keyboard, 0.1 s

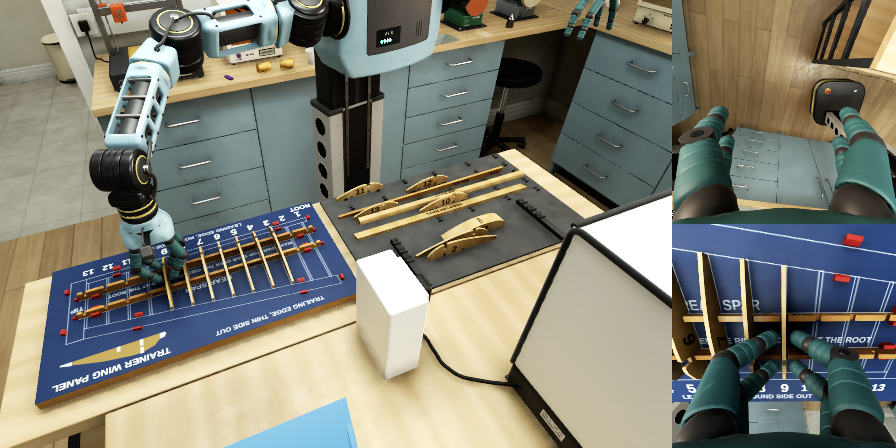R -342 576 544, 0 100 0, -92 0 -38, 11, tips 19 -13 131, 19 14 131, -19 13 131, -19 -13 131. L 668 371 1198, 0 100 0, -83 0 -55, 112, tips 19 66 131, 19 -66 131, -19 -66 131, -19 66 131. Base. Camera 1482, -2 66 75, 100 3 0

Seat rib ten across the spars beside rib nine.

R> r2
